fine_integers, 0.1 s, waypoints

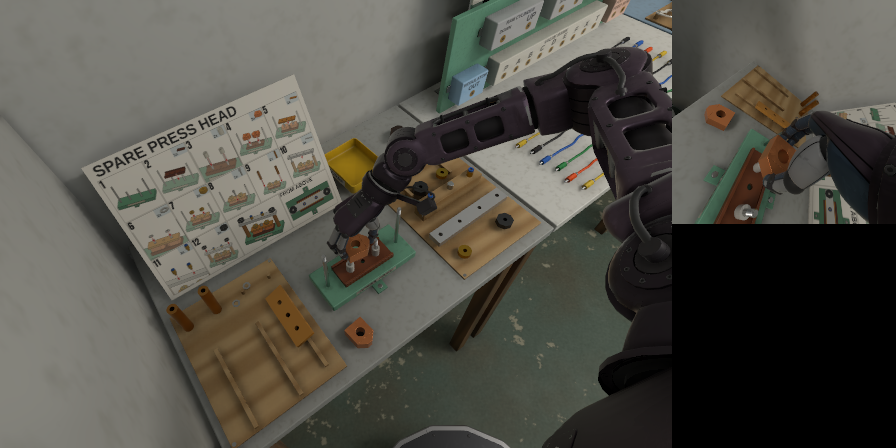R 401 -316 115, 0 0 -100, 65 76 0, 43, tips 13 11 105, 20 67 105, 6 67 106, -8 35 47, -18 35 42. Base. Camera 248 50 741, 27 -51 -81, -92 -39 -6
40079,-31598,11477,-10856,-29445,58,4336,1261,1127,10472,2007,6717,10550,558,6728,10571,-806,3548,4663,-1842,3537,4249,0,0,0

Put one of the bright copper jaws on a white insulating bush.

40899,-31395,10796,-9276,-29985,52,2905,1367,2978,10161,1951,5691,10426,519,5697,10347,-818,3472,4720,-1787,3444,4344,112,20,10
